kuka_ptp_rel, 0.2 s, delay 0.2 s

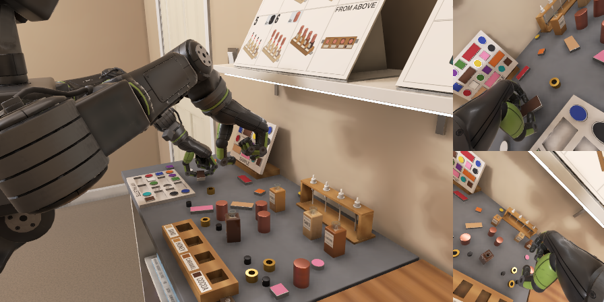R joints 144 78 -124 127 -97 74 -131, 411 -309 212, 0 1 -100, 100 2 0, 18, tips 17 24 106, 17 70 108, 6 43 74, -10 40 66, -21 39 60. L joints 96 44 -112 118 48 -55 72, 471 116 22, 0 0 -100, -95 33 0, 11, tips 18 -28 106, 18 -65 108, 6 -44 64, -10 -41 57, -22 -41 52. Torso joints 316. Base. Camera 126 -876 448, 38 87 -31, 91 -42 -4

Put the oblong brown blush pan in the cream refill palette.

R: PTP_REL {A1 0.12, A2 -0.05, A3 0.09, A4 -0.07, A5 0.18, A6 0.12, A7 -0.07}
L: PTP_REL {A1 0.50, A2 4.12, A3 -0.15, A4 5.96, A5 -0.34, A6 -4.33, A7 5.22}
L: GRIP(0.0)
L: SET_ring({ring_x -0.9, ring_y -1.1, ring_z -1.1})
SET_torso({t1 -1.1})
